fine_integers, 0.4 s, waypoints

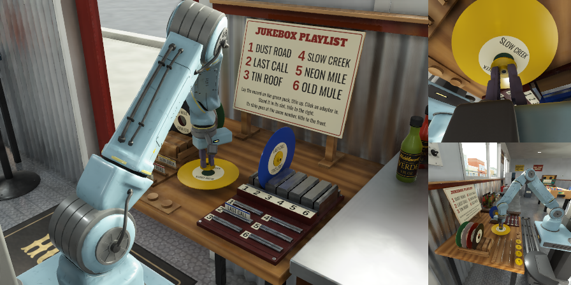R 528 169 65, -1 0 -100, 93 -38 0, 13. Base. Camera -249 -561 647, 67 60 -44, 65 -76 -3
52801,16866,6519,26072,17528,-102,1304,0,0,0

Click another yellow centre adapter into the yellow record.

52989,16906,6421,26028,17510,24,0,1,-1,-1
